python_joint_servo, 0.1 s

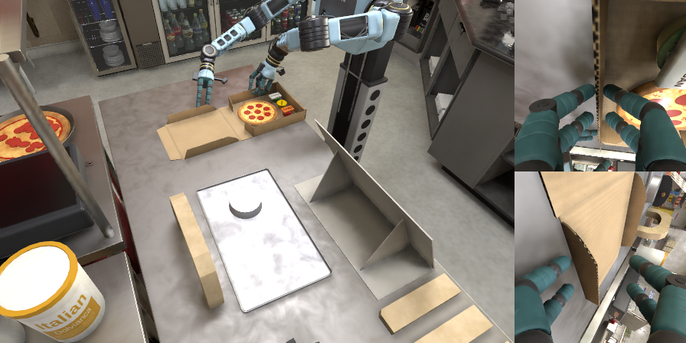R joints 43 32 -52 64 111 -39 -86, 638 -103 52, 46 77 -45, 0 50 86, 63, tips 19 -40 131, 19 40 131, -19 40 131, -19 -40 131. L joints 91 -6 -120 101 53 -69 33, 402 -96 37, 50 -9 -86, 0 100 -10, 8, tips 18 11 131, 19 -13 131, -19 -16 131, -19 14 131. Torso joints 758. Base. Camera 945 963 811, -31 -60 -73, -89 46 0
right.servo_j([0.756, 0.556, -0.910, 1.114, 1.939, -0.680, -1.504])
right.gripper.move(0.063)
right.move_thumb(0.019, -0.040, 0.131)
right.move_index(0.019, 0.040, 0.131)
right.move_middle(-0.019, 0.040, 0.131)
right.move_ring(-0.019, -0.040, 0.131)
left.servo_j([1.597, -0.098, -2.087, 1.763, 0.919, -1.196, 0.581])
left.gripper.move(0.008)
left.move_thumb(0.018, 0.011, 0.131)
left.move_index(0.019, -0.013, 0.131)
left.move_middle(-0.019, -0.016, 0.131)
left.move_ring(-0.019, 0.014, 0.131)
torso.move(0.758)
base.move(0.000, 0.000, 0.000)

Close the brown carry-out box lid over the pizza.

right.servo_j([0.757, 0.555, -0.910, 1.113, 1.939, -0.682, -1.503])
right.gripper.move(0.064)
right.move_middle(-0.019, 0.039, 0.131)
left.gripper.move(0.000)
left.move_thumb(0.018, 0.006, 0.131)
left.move_index(0.019, -0.008, 0.131)
left.move_middle(-0.019, -0.012, 0.131)
left.move_ring(-0.019, 0.010, 0.131)
